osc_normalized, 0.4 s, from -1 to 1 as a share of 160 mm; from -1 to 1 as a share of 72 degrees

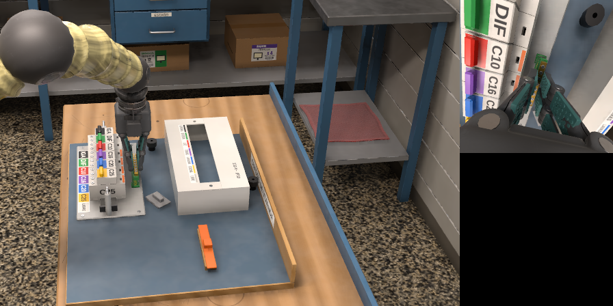R 749 -95 72, 0 -1 -100, 95 -30 1, 8. Camera 259 -1454 1050, 40 73 -55, 89 -46 4

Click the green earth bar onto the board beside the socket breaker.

[-0.021, 0.006, -0.081, 0.000, 0.000, 0.000, 1.00]
